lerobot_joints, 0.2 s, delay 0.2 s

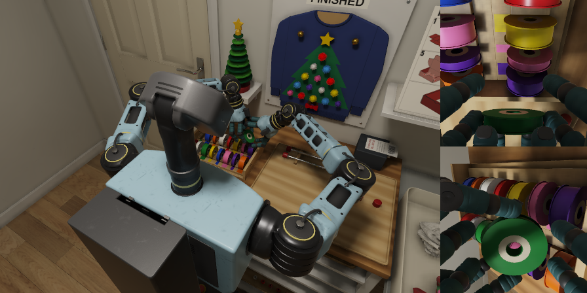R joints 80 20 -79 75 -71 61 -45, 539 75 129, -2 71 -70, 1 -70 -71, 62, tips 19 -39 131, 19 39 131, -19 39 131, -19 -39 131. L joints 100 35 -98 83 -72 77 48, 538 102 122, 0 -27 -96, 100 3 0, 47, tips 19 32 131, 19 -32 131, -19 -35 131, -19 35 131. Torso joints 636. Base. Camera -216 -259 802, 63 40 -66, 51 -86 -4
{"right_j1.pos": 80.2, "right_j2.pos": 20.5, "right_j3.pos": -78.6, "right_j4.pos": 74.6, "right_j5.pos": -70.5, "right_j6.pos": 60.6, "right_j7.pos": -45.5, "right_grip.pos": 55, "right_thumb_x.pos": 18.9, "right_thumb_y.pos": -39.3, "right_thumb_z.pos": 130.6, "right_index_x.pos": 18.6, "right_index_y.pos": 38.9, "right_index_z.pos": 130.8, "right_middle_x.pos": -18.6, "right_middle_y.pos": 39.0, "right_middle_z.pos": 130.9, "right_ring_x.pos": -18.6, "right_ring_y.pos": -38.7, "right_ring_z.pos": 130.7, "left_j1.pos": 99.5, "left_j2.pos": 34.6, "left_j3.pos": -97.9, "left_j4.pos": 83.3, "left_j5.pos": -71.5, "left_j6.pos": 76.6, "left_j7.pos": 48.2, "left_grip.pos": 42, "left_thumb_x.pos": 18.6, "left_thumb_y.pos": 31.8, "left_thumb_z.pos": 131.0, "left_index_x.pos": 18.6, "left_index_y.pos": -31.9, "left_index_z.pos": 130.8, "left_middle_x.pos": -18.6, "left_middle_y.pos": -35.0, "left_middle_z.pos": 131.1, "left_ring_x.pos": -18.6, "left_ring_y.pos": 35.2, "left_ring_z.pos": 131.1, "t1.pos": 636.1, "forward.pos": 0.0, "left.pos": 0.0, "turn_left.pos": 0.0}

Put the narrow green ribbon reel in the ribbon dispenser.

{"right_j1.pos": 83.2, "right_j2.pos": 24.8, "right_j3.pos": -78.0, "right_j4.pos": 77.8, "right_j5.pos": -69.8, "right_j6.pos": 65.5, "right_j7.pos": -44.3, "right_grip.pos": 56, "right_thumb_x.pos": 18.9, "right_thumb_y.pos": -39.5, "right_thumb_z.pos": 130.6, "right_index_x.pos": 18.6, "right_index_y.pos": 39.2, "right_index_z.pos": 130.8, "right_middle_x.pos": -18.6, "right_middle_y.pos": 39.3, "right_middle_z.pos": 130.9, "right_ring_x.pos": -18.6, "right_ring_y.pos": -39.0, "right_ring_z.pos": 130.8, "left_j1.pos": 99.5, "left_j2.pos": 34.9, "left_j3.pos": -97.9, "left_j4.pos": 83.3, "left_j5.pos": -71.5, "left_j6.pos": 76.7, "left_j7.pos": 48.0, "left_grip.pos": 43, "left_thumb_x.pos": 18.6, "left_thumb_y.pos": 32.0, "left_thumb_z.pos": 131.0, "left_index_x.pos": 18.6, "left_index_y.pos": -32.3, "left_index_z.pos": 130.8, "left_middle_x.pos": -18.6, "left_middle_y.pos": -25.9, "left_middle_z.pos": 130.1, "left_ring_x.pos": -18.6, "left_ring_y.pos": 26.2, "left_ring_z.pos": 130.1, "t1.pos": 636.1, "forward.pos": -0.1, "left.pos": -0.2, "turn_left.pos": 0.0}
